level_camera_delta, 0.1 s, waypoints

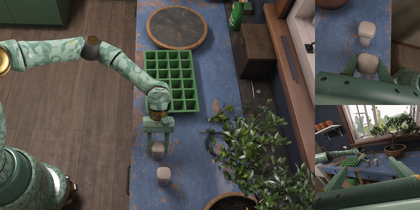R -396 771 182, 91 7 41, 41 2 -91, 110. L 48 1044 441, 2 72 -70, -100 0 -2, 48. Camera 1995, 4 85 52, 100 -4 0

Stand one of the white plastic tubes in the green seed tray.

R500500500 L500490500500500500489
